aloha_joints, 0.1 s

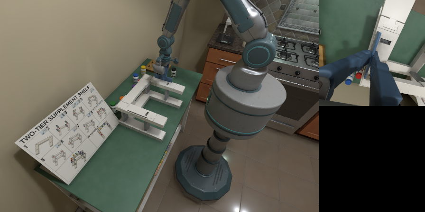R joints 1 42 121 2 17 -5, 483 -7 178, 0 1 -100, -4 100 1, 4. Torso joints 434. Base. Camera 124 814 844, 29 -63 -72, -89 -45 4
[0.020, 0.737, 2.107, 0.032, 0.294, -0.089, 0.04, 0.434, 0.000, 0.000, 0.000]

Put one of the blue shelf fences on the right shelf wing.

[0.020, 0.742, 2.105, 0.032, 0.292, -0.090, 0.21, 0.434, 0.000, 0.000, 0.000]
